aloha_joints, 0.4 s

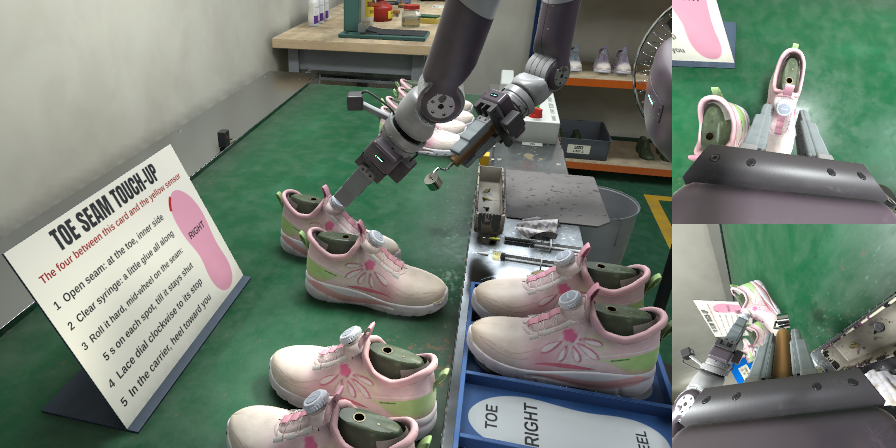R joints 37 43 59 75 -91 -53 -86, 417 -232 127, 50 63 -60, -37 -47 -80, 22. L joints -30 51 40 70 -131 23 -22, 547 -12 118, 62 -1 -79, 0 -100 1, 36. Torso joints 856. Base. Camera 197 795 512, 38 -80 -46, -91 -42 0
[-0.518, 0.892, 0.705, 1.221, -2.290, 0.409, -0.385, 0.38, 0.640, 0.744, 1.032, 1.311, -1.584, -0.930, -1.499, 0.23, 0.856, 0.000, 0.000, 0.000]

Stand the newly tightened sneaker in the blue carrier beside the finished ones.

[-0.477, 1.038, 0.403, 1.329, -1.964, 0.246, -0.760, 0.86, 0.641, 0.745, 1.032, 1.310, -1.585, -0.932, -1.499, 0.13, 0.856, 0.000, 0.000, 0.000]
